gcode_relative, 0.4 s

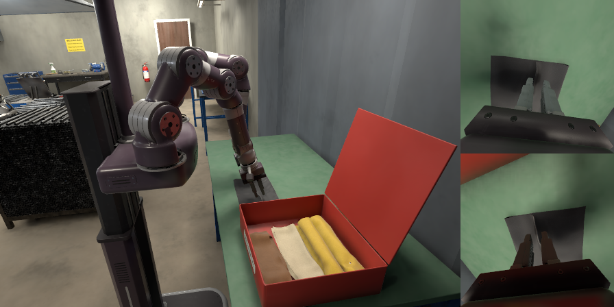R 385 69 49, 28 0 -96, -96 1 -28, 20. L 387 239 48, 29 3 -96, 96 0 29, 20. Base. Camera 177 -837 631, 10 91 -40, 99 -12 -4

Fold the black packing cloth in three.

T1 G91 G1 X-24.7 Y-1.4 Z4.2 A0.0 B5.9 C0.0 S44.9
T2 G91 G1 X-24.5 Y-0.8 Z4.3 A-0.4 B6.1 C0.0 S43.4
